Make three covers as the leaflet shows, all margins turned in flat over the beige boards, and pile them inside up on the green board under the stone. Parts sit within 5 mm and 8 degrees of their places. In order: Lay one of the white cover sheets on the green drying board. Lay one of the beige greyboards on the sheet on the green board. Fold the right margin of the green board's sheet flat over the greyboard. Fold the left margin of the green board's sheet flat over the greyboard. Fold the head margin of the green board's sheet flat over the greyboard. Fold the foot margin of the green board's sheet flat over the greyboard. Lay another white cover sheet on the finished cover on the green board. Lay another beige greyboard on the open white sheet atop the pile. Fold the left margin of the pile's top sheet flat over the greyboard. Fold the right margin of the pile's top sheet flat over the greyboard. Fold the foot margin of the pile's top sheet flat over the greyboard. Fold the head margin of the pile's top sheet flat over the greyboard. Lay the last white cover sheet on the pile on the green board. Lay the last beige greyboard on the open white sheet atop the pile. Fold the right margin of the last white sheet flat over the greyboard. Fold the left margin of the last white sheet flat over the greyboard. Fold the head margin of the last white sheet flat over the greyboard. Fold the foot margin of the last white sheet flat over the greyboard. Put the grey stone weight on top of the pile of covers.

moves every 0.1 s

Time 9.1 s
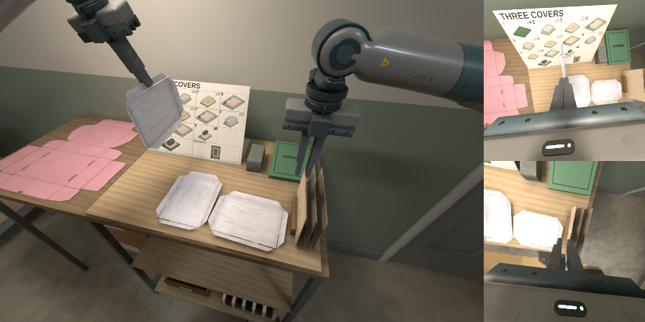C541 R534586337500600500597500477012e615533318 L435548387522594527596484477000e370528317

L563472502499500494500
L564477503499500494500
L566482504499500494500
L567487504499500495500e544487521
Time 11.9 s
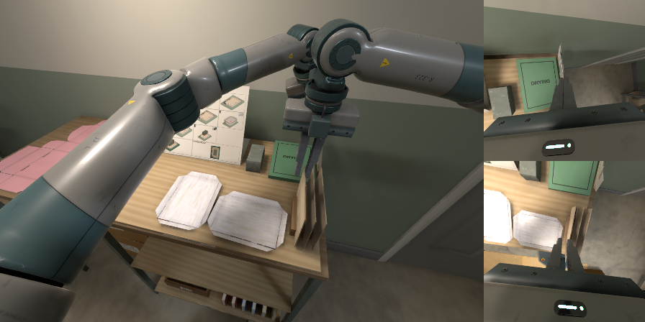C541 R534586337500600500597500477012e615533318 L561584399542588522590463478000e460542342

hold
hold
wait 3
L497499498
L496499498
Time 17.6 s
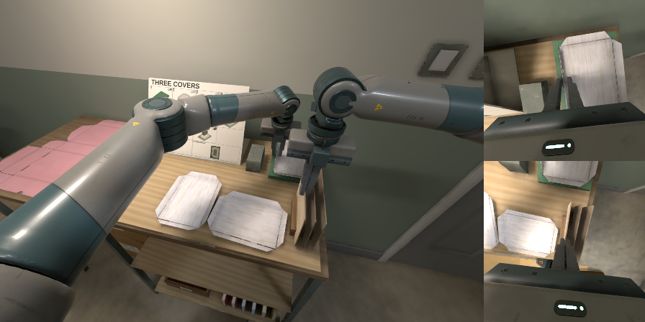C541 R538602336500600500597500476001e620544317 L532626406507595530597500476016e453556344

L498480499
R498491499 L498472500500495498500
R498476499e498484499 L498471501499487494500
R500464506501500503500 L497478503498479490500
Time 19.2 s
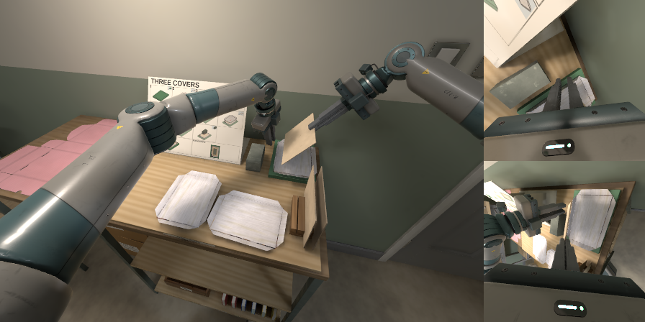C541 R553587391436576514573565482001e632560307 L526619417523593529547464581016e444559345

R507540532505501515500 L495504507492471486500
R503536517503501511500 L496503504494477489500
R500522506 L498501501496487494500
R498508501501500502500 L499499499499495498500
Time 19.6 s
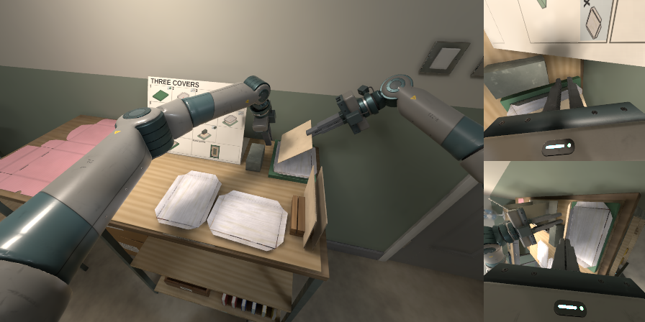C541 R556599399426564517563576484001e630571307 L525621419527592528516467593016e442562345

hold
R498499499
hold
hold
hold
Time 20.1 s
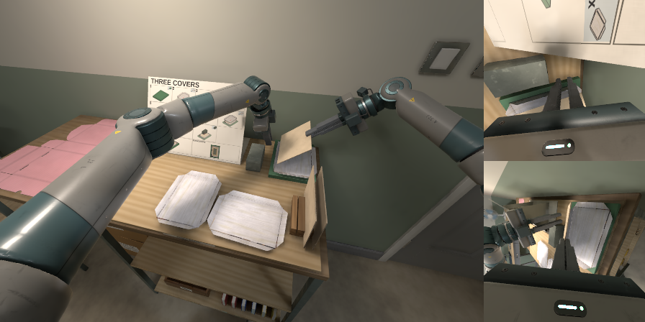C541 R555600400425564518562577485001e630572307 L525621420527592529515467593016e442562345

R497506499 L499499498500500499484
R495513500
R495517500
R496515500 L499499499500500500500
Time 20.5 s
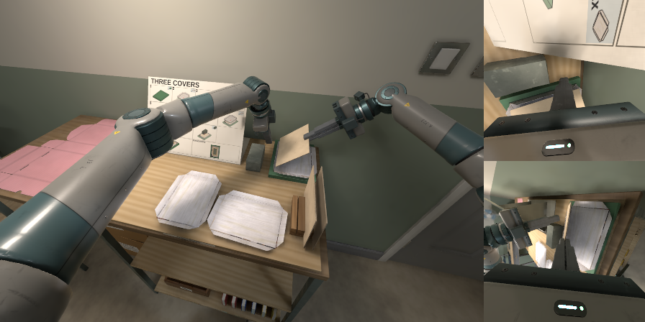C541 R554604400426564518563577485001e630574307 L525621419527592529515467593000e441562345

R498513499
R498510499501501500500
R499506499
hold
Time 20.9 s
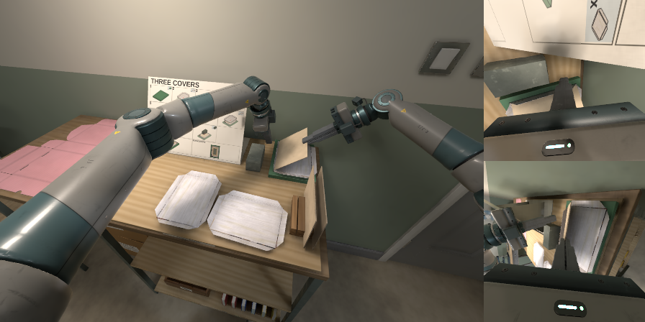C541 R554608400426564519562577485001e630576307 L525621420527592529515467593000e441562345

hold
hold
R499499499500500500529
hold
hold
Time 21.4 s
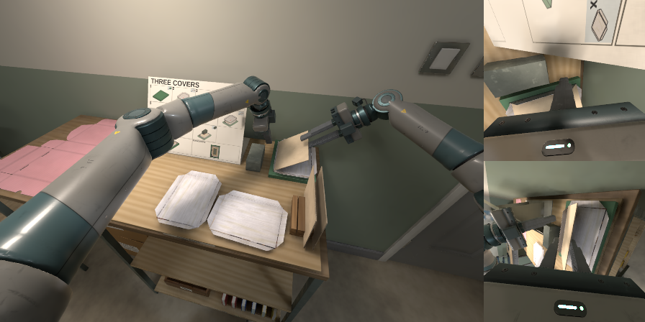C541 R554608400426564519562577485030e630576307 L525621420527592529515467593000e441562345

hold
R502504498
R509514496 L500498499
R514524495
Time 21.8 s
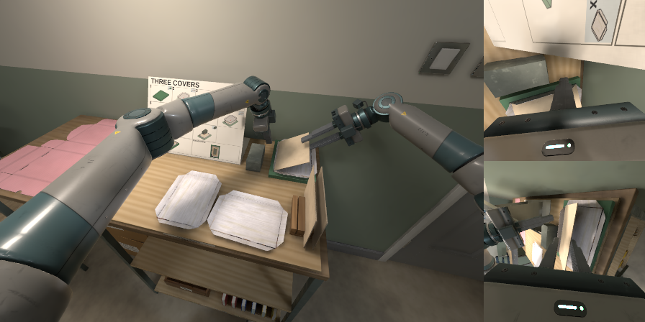C541 R556611400426564519562577485030e630577306 L526621420527592529515467593000e442562345

R514529495
R514526495
R514518495
R515506495
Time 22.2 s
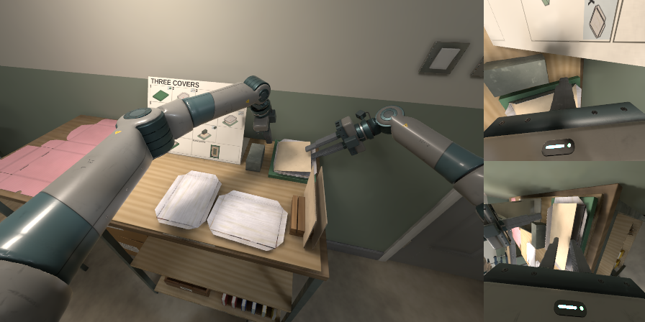C541 R562620398425564519562577485030e632582303 L526621420527592529515467593000e442562345

R515495495
R514488498499500495500
R511486504497500489500
R504489512495500482500
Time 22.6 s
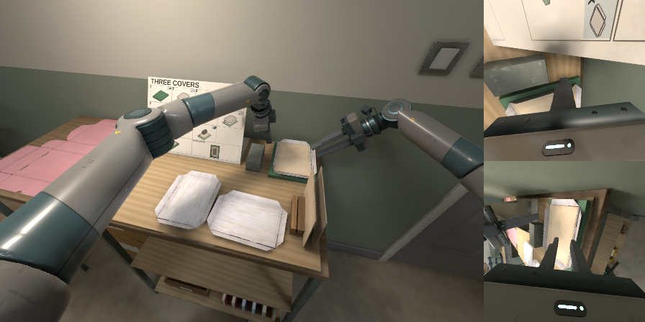C541 R566617399430570517568572483030e633578303 L525621420527592529515467593000e442562345

R494496520494500477500
R488503523494499475500
R487510522494500476500
R491511516496500481500
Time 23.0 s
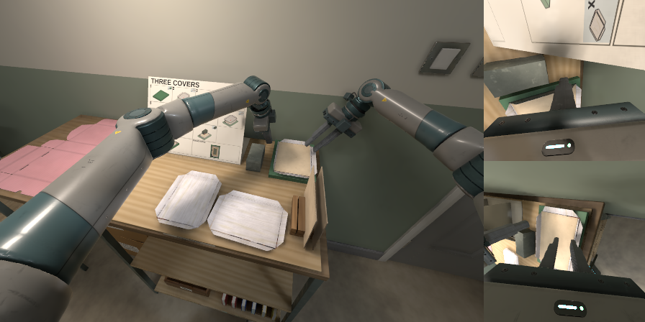C541 R563619407453587511585549479030e621568316 L526621420527592529515467593000e442562345

R495507508498500488500
hold
hold
L499499498
